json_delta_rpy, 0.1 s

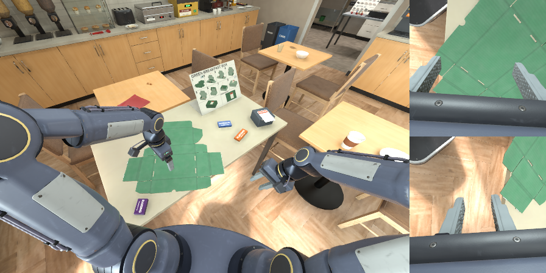R 343 -152 206, 6 44 -89, 48 77 42, 36. L 379 238 230, 2 1 -100, 62 79 2, 100. Base. Camera 49 14 780, 66 10 -75, 15 -99 0

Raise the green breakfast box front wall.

{"right": {"position": {"x": -0.5, "y": -0.2, "z": 0.2}}, "left": {"position": {"x": -0.5, "y": -0.2, "z": 0.3}}, "base": {"forward": 0.2, "left": 9.6, "turn_left": -0.7}}
